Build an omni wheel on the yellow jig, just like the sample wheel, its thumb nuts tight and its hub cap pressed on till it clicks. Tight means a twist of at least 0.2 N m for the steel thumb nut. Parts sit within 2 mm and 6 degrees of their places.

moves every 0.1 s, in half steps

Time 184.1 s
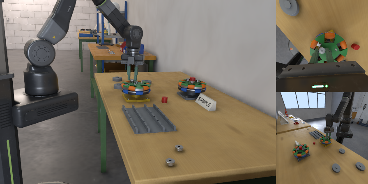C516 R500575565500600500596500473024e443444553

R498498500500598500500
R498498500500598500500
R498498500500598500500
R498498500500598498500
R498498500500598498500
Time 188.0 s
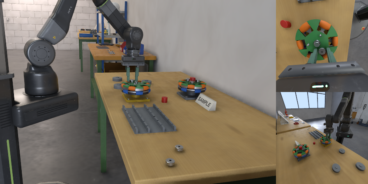C516 R500577565500600500403500478032e445444553

hold
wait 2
R498492500
R498484500
R496476499
R499472496500498500513
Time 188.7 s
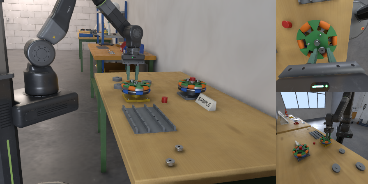C516 R500574565500600500403500478032e443443552

R505472479500490500500
R512474456500480500500
R520480429500468500500
R525490407500460500500
R529498398500454500500
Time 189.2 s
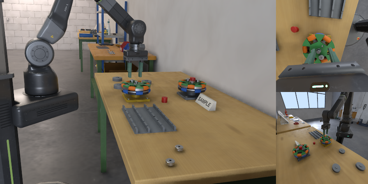C516 R504568550500600500410500456045e442441544

R529502396500452500500
R530504394500452500500
R530506394498450500500
R529508396498448500500
R529510398498448500500
